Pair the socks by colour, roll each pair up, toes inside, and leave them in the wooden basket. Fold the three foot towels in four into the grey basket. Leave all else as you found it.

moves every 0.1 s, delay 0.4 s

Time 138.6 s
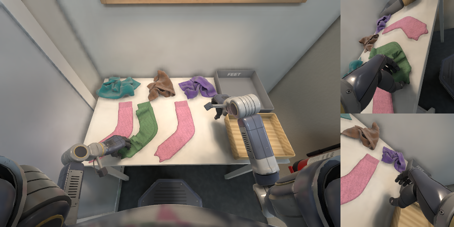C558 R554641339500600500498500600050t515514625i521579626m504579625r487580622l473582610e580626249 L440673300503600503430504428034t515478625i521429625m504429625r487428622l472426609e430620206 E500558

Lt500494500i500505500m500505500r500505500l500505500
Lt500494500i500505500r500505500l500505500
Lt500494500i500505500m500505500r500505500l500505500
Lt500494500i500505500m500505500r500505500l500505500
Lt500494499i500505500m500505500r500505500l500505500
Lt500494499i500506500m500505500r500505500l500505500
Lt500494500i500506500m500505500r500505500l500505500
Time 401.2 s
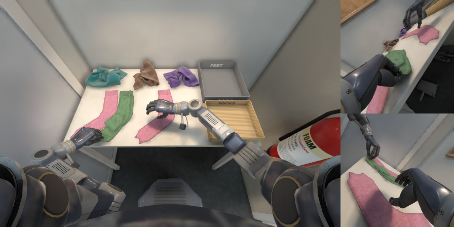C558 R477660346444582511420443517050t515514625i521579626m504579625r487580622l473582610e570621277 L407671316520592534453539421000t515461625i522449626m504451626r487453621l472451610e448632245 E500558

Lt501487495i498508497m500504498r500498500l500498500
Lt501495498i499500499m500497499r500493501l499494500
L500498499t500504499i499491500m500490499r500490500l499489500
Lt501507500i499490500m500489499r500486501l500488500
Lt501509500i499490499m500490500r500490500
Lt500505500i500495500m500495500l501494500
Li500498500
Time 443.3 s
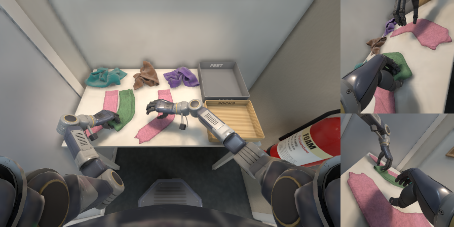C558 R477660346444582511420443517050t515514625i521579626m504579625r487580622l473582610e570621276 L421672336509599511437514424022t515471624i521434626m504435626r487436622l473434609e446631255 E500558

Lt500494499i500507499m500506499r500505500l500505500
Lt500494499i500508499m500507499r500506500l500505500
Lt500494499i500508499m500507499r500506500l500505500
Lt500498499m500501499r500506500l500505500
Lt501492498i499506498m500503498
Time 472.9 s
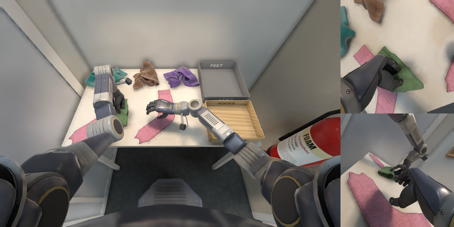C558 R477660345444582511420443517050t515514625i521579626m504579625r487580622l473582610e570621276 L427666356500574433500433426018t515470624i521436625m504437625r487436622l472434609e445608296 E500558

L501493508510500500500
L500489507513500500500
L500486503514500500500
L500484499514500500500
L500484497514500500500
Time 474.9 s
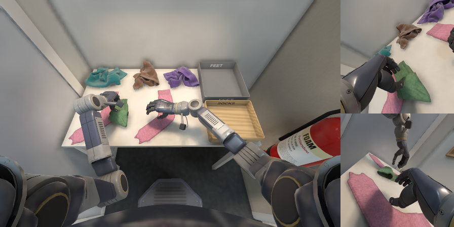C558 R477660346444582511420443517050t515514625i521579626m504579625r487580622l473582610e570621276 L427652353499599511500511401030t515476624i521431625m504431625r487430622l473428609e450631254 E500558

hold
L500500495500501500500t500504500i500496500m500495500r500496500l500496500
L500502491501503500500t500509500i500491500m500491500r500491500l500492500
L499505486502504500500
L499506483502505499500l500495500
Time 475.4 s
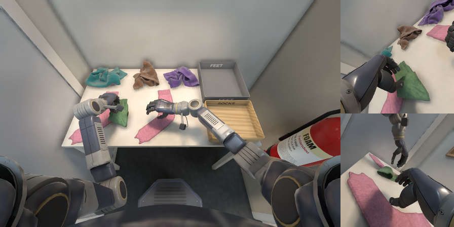C558 R477660346444582511420443517050t515514625i521579626m504579625r487580622l473582610e570621276 L428652351499599514500514401030t515476624i521431625m504431625r487430622l473428609e450631250 E500558

L499508483502506499500
L498510485502507500500
L499511488502507500500
L500511491501506500500
L500512495501504500500
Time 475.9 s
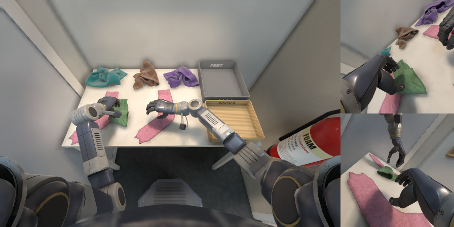C558 R477660346444582511420443517050t515514625i521579626m504579625r487580622l473582610e570621276 L427653346501599516494516401047t515484624i521422625m504422625r487422622l473420609e449632244 E500558

L500513498
L500515499
L500516499
L501516500
L501515500
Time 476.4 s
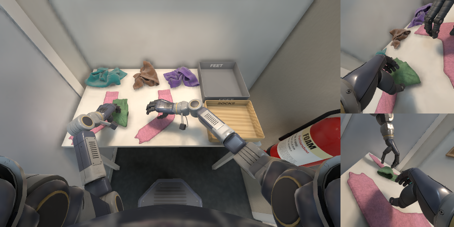C558 R477660346444582511420443517050t515514625i521579626m504579625r487580622l473582610e570621276 L427660341503598519483519403048t515485624i521422625m504422625r487421622l473419609e449632238 E500558

L501512500
L500509500
hold
L500501499
hold
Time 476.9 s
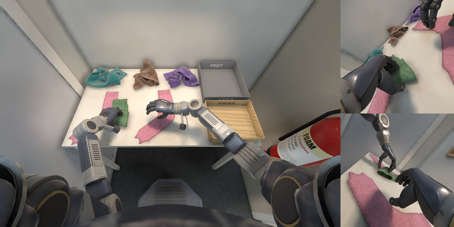C558 R477660346444582511420443517050t515514625i521579626m504579625r487580622l473582610e570621276 L427669341503598519483519403048t515485624i521422625m504422625r487421622l473419609e449631237 E500558

hold
Lm501499500
Li500500501
Lr500500499
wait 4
Li500501499m499500500
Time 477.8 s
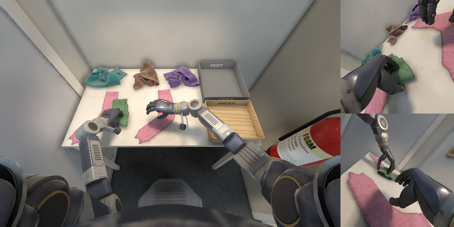C558 R477660346444582511420443517050t515514625i521579626m504579625r487580622l473582610e570621277 L427671342503598519483519403048t515485624i521421626m504421625r487421622l473419609e449631237 E500558

Lt500495500i500507499m499505500r500505501l500506500
Li500506500
Lt500495500i500505500m500505500r500505500l500506500
Lt500496500i500505500m500505500r500506500l500506500
Lt500496500i500506500m500505500r500506500l500505500
L500501499499500500500t500496500m500505500r500505500l500505500
Lt500496500i500506500m500505500r500506500l500505500
Lt500496500i500506500m500505500r500506500l500505500
L501501499t500495500i500507500m500505500r500506500l500505500
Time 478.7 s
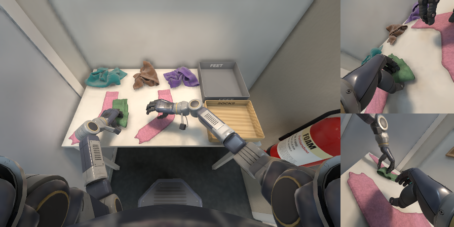C558 R477660346444582511420443517050t515514625i521579626m504579625r487580622l473582610e570621276 L427671342503598519483519403037t515479624i521428625m504427625r487427622l473427609e449631237 E500558

Lt500495500i500507499m500505500r500506499l500504500
L500501499499500500500t500495500i500508499m500505500r500506499l500504500
Lt500495500i500507499m500505500r500506500l500504500
Lt500495500i500506500m500505500r500505500l500504500
L500502499t499494500i500506500m500506500r500505500l500504500
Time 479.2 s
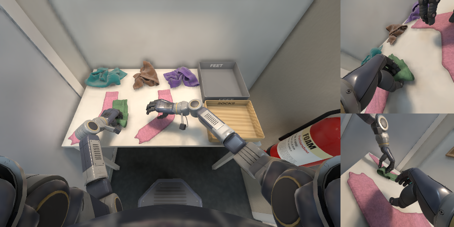C558 R477660346444582511420443517050t515514625i521579626m504579625r487580622l473582610e570621277 L427671342503598519483519403024t515474625i521435626m504434625r487435622l472435609e449632237 E500558

L500502499499500500500t499493499i500507499m500506499r500506500l500505500
Lt500492499i500509499m500507499r500506500l500505500
Lt500496499m501507499r500507499l500505500
Li499503499r501507499l500505500
Lt500492498i499506498m500502499l501505500
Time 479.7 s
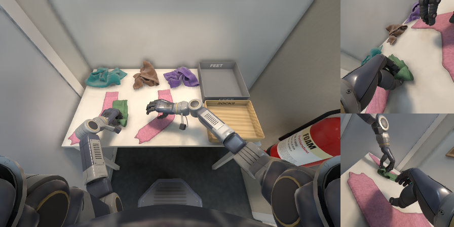C558 R477660346444582511420443517050t515514625i521579626m504579625r487580622l473582610e570621277 L427671342503598518483518403013t515469625i521442626m504440626r487442622l472442609e449632238 E500558

Lt501485496i499508497m500502498
Lt501480494i499510496m500503498
Lt502478493i499510496m500504498
hold
hold
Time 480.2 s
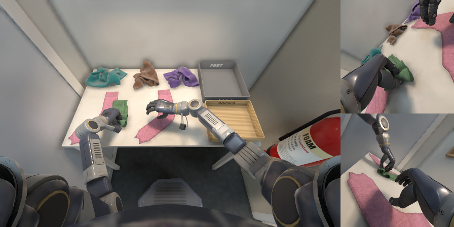C558 R477660346444582511420443517050t515514625i521579626m504579625r487580622l473582610e570621277 L427671342503598518483518403008t515470626i521448626m504446626r488451622l472450609e449632238 E500558

L500499499497500501500
L500496499495499501500
L501493500492498501500
L502490501490498501500
L502487501489498502500
L502487500488497502500
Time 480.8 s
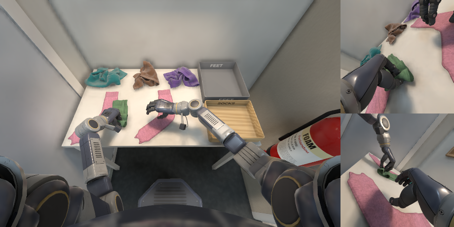C558 R477660346444582511420443517050t515514625i521579626m504579625r487580622l473582610e570621277 L427670342502599515483515403006t515469625i521450625m504446625r488451622l473451609e449632239 E500558

L502487499488496502500
L502488498487496501500
L503488497486496501500
L503488497486496501500
L503490497486496501500
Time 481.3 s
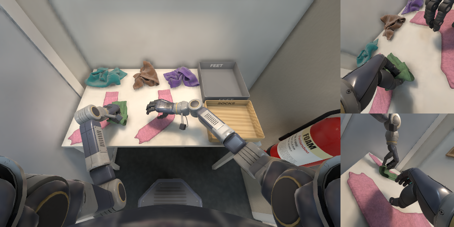C558 R477660346444582511420443517050t515514625i521579626m504579625r487580622l473582610e570621276 L428666342500600497487497401006t515469626i521450625m504447624r488451622l473451609e449631248 E500558

L502493498486496501500
L502496499486495501500e505491527
L501498500486495500500
L501499502486496500500
L500499502486496500500
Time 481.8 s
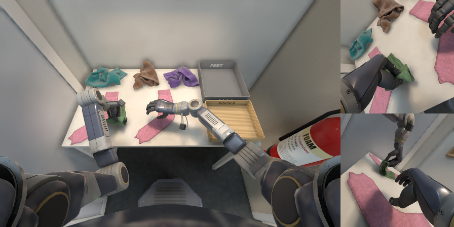C558 R477660346444582511420443517050t515514625i521579626m504579625r487580622l473582610e570621276 L429659339499595469496469405006t514470626i521451625m504447624r488451622l473451609e450629262 E500558

L501500502487496500500
L500500502488496500500
L500500502491497500500
L500500502494498500500
L500500500497499500500
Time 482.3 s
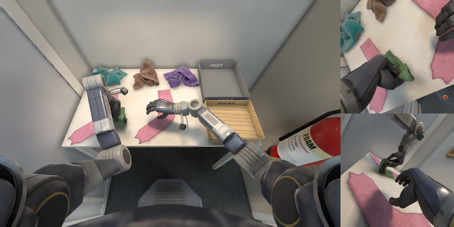C558 R477660346444582511420443517050t515514625i521579626m504579625r487580622l473582610e570621276 L430658339502585447503447415006t514470626i521451625m504447624r488451622l473451609e451624276 E500558

L501499499499500500500
L501499499
hold
hold
L500499501
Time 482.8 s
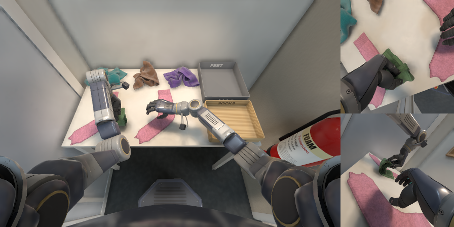C558 R477660345444582511420443517050t515514625i521579626m504579625r487580622l473582610e570621276 L430658340506575435507434425006t514470626i521451625m504447624r488451622l473451609e450619283 E500558

L499498503499499500500
L499498505498498500500
L499498507498499500500
L499498508498499500500
L499499508498498500500
L499499508498498500500
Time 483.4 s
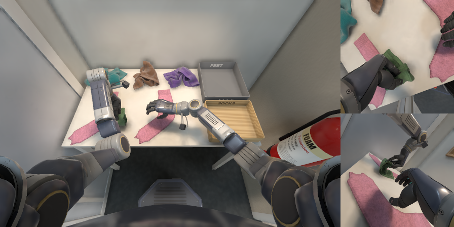C558 R477660346444582511420443517050t515514625i521579626m504579625r487580622l473582610e570621276 L430658341506575434508433426006t514470626i521451625m504447624r488451622l473451609e450618284 E500558

L499500507
L499501507
L499502508500499500500
L499503508
L499504507
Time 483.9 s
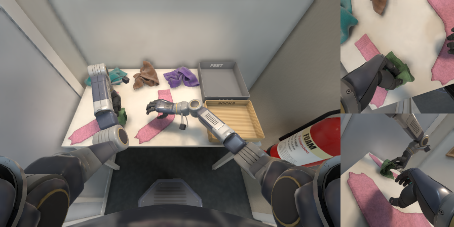C558 R477660346444582511420443517050t515514625i521579626m504579625r487580622l473582610e570621276 L429657346508572431509430429006t514470626i521451625m504447624r488451622l473451609e448614290 E500558

L499504507
L499504506501499500500
L499504506
L499505505501500500500
L499505506502500500500
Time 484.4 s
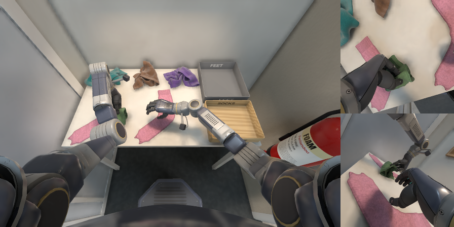C558 R477660345444582511420443517050t515514625i521579626m504579625r487580622l473582610e570621276 L428659350509572431510430429006t514470626i521451625m504447624r488451622l473451609e447610294 E500558

L500506505502500500500
L500506504
L499506503501500501500
L499505502
L500503501501500500500
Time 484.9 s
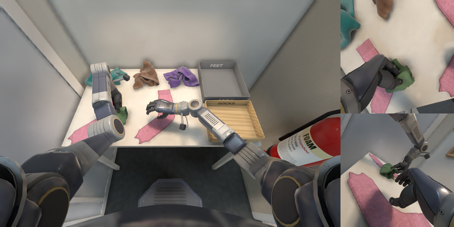C558 R477660345444582511420443517050t515514625i521579626m504579625r487580622l473582610e570621276 L428663355510573432510432428006t514470626i521451625m504447624r488451622l473451609e446608296 E500558

hold
hold
hold
hold
hold
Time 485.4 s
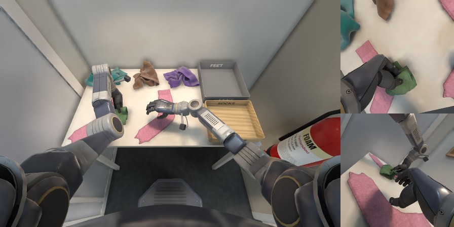C558 R477660345444582511420443517050t515514625i521579626m504579625r487580622l473582610e570621276 L427666357509574433511433427006t514470626i521451625m504447624r488452622l473451609e445607297 E500558

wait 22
L500499500501500500500r500501500l499499500
L500499501t502485496i500502499m501499500r499496500l499495501
L500499501502500500500t501495498i500491502m500493501r500490500l499489501
L500498500t501501499i500488500m500490501r500487500l500483501
L501498500502500501500t501502499i500486499m500491500r501492499l500488500
L501498500i500489497m500495500r500493500l500493499
L500499500l501498499
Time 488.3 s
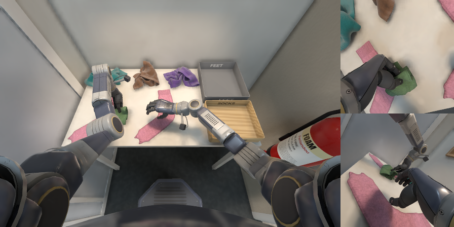C558 R477660345444582511420443517050t515514625i521579626m504579625r487580622l473582610e570621276 L427666357509575434511434426007t514469625i521450625m504445625r487449622l472448610e445607297 E500558

Li500499500r500497500
Li500502501
Lt500495500i500498501m500501500r500502500l500502500
Lt500491498i500499500m500502499r500503500l500503500
Lt501490498i500501499m500503499
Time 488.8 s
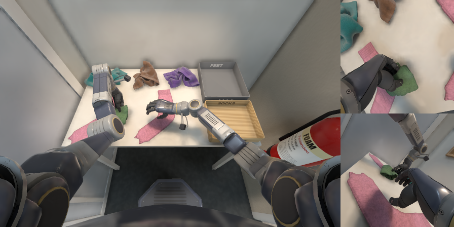C558 R477660345444582511420443517050t515514625i521579626m504579625r487580622l473582610e570621276 L427665358509576436511435424021t515471624i521433624m504435625r487436622l472434609e445608297 E500558

L500499499501500500500t500495498i500502499
L500499502503500500500t500503500i500499500m500498500r500497500l500497500
L500498505505500500500t499512502i500495501m500493501r500492500l500492500
L499498507506500501500t500515502i500494501m500491501r500490500l500490500
L499496508509500501500
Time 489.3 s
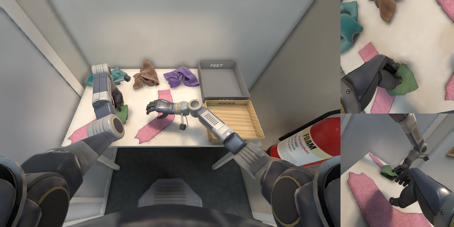C558 R477660345444582511420443517050t515514625i521579626m504579625r487580622l473582610e570621276 L427665358509576436511435424013t515463623i521434625m504437625r488438622l473436609e445608297 E500558

L500490508512500502500t500506500
L500486505514500502500
L500485501514500502500
L500484498513500502500
L501484497513500502500
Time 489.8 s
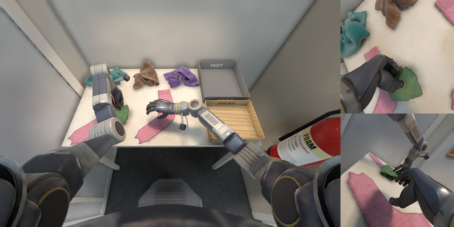C558 R477660345444582511420443517050t515514625i521579626m504579625r487580622l473582610e570621276 L426664362508584446512446417033t515477624i521429625m504429625r488428622l473426609e446610295 E500558

L501484497513500501500
L500486496513502501500
L499487495513503501500
L499489492512504501500
L498490489512504501500
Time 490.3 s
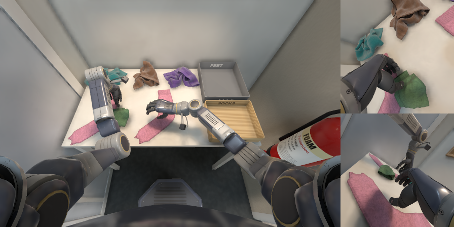C558 R477660345444582511420443517050t515514625i521579626m504579625r487580622l473582610e570621276 L426657364504595468514467406034t515478624i521429625m504428625r488428622l473426609e450618285 E500558

L496491486512504500500
L495491484512505500500
L494492484511505501500
L495494485510504501500
L496496487508502500500
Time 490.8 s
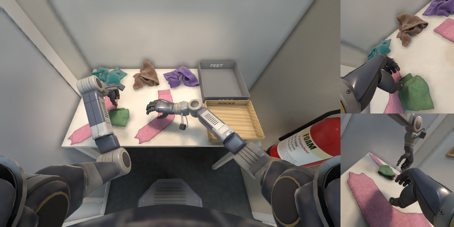C558 R477660346444582511420443517050t515514625i521579626m504579625r487580622l473582610e570621276 L425650361501600494508494401034t515478624i521429625m504428625r488428622l473426609e451625273 E500558

L497498490506501500500
L499499495
L500499498
hold
hold
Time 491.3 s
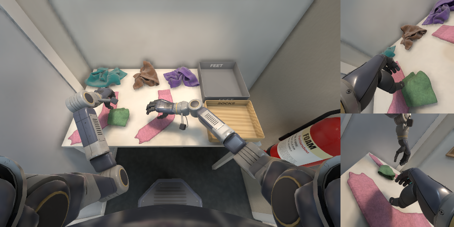C558 R477660346444582511420443517050t515514625i521579626m504579625r487580622l473582610e570621276 L423647355500599512501512401034t515478624i521429625m504428625r488428622l473426609e450630259 E500558

R500496498500503499500t500495500i500506500m500506500r500506500l500506500 L498495497502501500500t500506500i500494500m500494500r500495500l500494500
R500493497499506498500t500486500i500514500m500514500r500514500l500513497 L494490494503501500500t500514500i500486500m500486500r500487500l500486500
R499489496498509497500t500479499i500521499m500521500r500520500l500517494 L491485490505500500500t500521500i500479500m500479500r500484501l500484499
R498486495498511496500t501479498i500520498m500520500r500518500l500515493 L489482488507500500500t500517500r500484500l501488498
R497485494498513495500m500513500l499510495 L487478487508500500500i500491500r500489499
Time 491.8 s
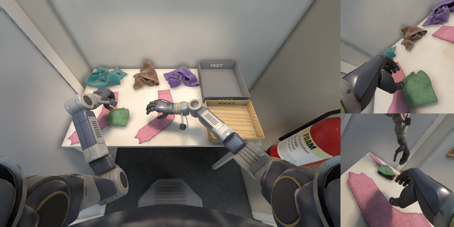C558 R477660346444582512420443517051t515514625i521580626m504580625r487580622l473582610e570621276 L422647354500599514500514401035t515478624i521428625m504428625r488427622l473426609e450630257 E500558

R496485493497514495500r500507499 L486477486508500500500l500496498
R494485492497514495500 L487477486508500500500i500499500m500499500
R493486492498514495500 L487477485508500500500
R492488492498515495500 L488477485508500500500
R493491492497515495500 L487477485508500500500
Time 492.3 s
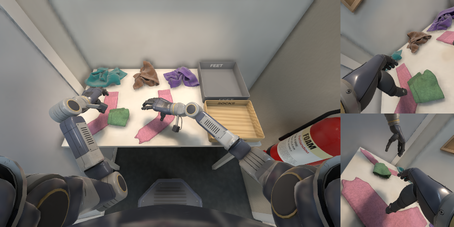C558 R476655344452586518420449533096t515489623i522606624m504605626r487603622l472603603e574622272 L417638350500597524500524403078t515500624i521406626m504407626r488407622l473407608e449631253 E500558

R494494492497515495500 L488477485509500500500
R493496492497515495500 L488477485509500500500
R490498492496515495500 L489476485508500500500
R486498492494514495500 L489476485508500500500
R481498491494514496500 L489477485509500499500
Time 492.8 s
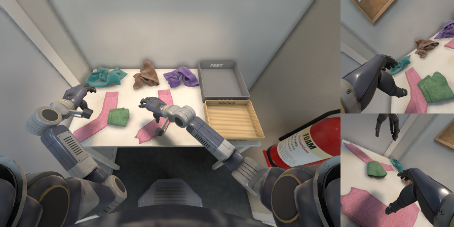C558 R472648340468591525430459558096t516487623i521606624m504606626r487607621l472604602e568627265 L409624342499591541500541409080t515501624i521405626m504406626r488405621l473408608e449631250 E500558

R476498489494514497500 L489477485509500500500
R472498488494514497500 L490476485508500500500
R468498487494514496500 L491476484508500500500
R464498486493514496500 L490477484509500500500
R462498485493513497500 L490477484509500500500
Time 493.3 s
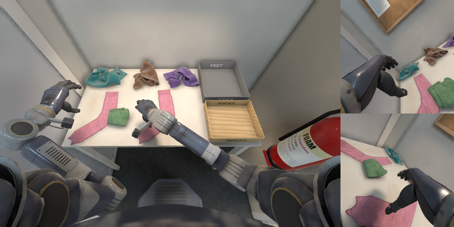C558 R465647335483596522445472579096t516487623i521606624m504606626r487607621l472604602e557627268 L403611334500583556500556417080t515501624i521405626m504406626r488405621l473408608e448631250 E500558

R462499485494512497500e454476518 L492478485508500500500
R465499486495511497500e455475512 L493479486507500500500e496498512
R472498489496509498500 L495483489506501500500e496498512
R480499491497507499500 L498488492505501500500e496499508
R490499494498504500500 L499494495
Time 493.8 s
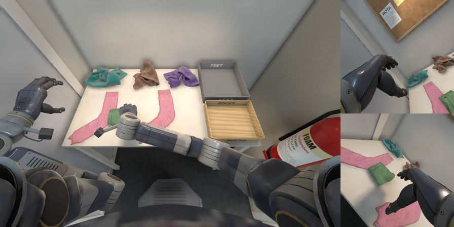C558 R448647329493599513465485592096t516487623i521606624m504606626r487607621l472604602e537619282 L398599327499574567500567426080t515501624i521405626m504406626r488405621l473408608e447631253 E500558

hold
R501499499
L502499499
B501500500
B508502500
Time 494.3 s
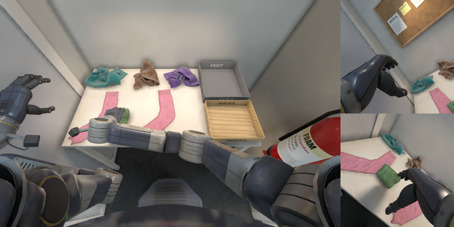C558 R435647324498600507479493598096t516487623i521606624m504606626r487607621l472604602e520609285 L395591323500567574499574433080t515501624i521405626m504406626r488405621l473408608e445630258 E500558

B521505501
B534508501
B541509501
B542509501
B536508501
